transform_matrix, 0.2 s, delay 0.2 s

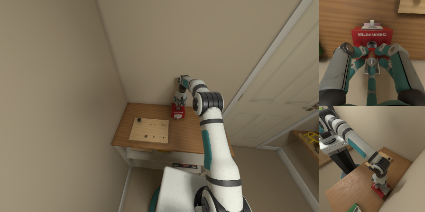R 735 201 167, 0 0 -100, 68 73 0, 34, tips 0 -25 146, 23 -8 146, 15 20 146, -15 21 146, -24 -8 146. Base. Camera 21 208 888, 65 17 -74, 25 -97 0
matrix: -0.729 0.685 -0.001 0.735 0.685 0.729 -0.003 0.201 -0.001 -0.003 -1.000 0.167; gripper: 0.034; thumb: 0.000 -0.025 0.146; index: 0.023 -0.008 0.146; middle: 0.015 0.020 0.146; ring: -0.015 0.021 0.146; little: -0.024 -0.008 0.146
base: 0.000 0.000 0.000

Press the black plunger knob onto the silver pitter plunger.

matrix: -0.729 0.685 -0.001 0.733 0.685 0.729 -0.003 0.204 -0.001 -0.003 -1.000 0.195; gripper: 0.047; thumb: 0.000 -0.032 0.147; index: 0.031 -0.010 0.147; middle: 0.019 0.026 0.146; ring: -0.018 0.026 0.147; little: -0.031 -0.010 0.146
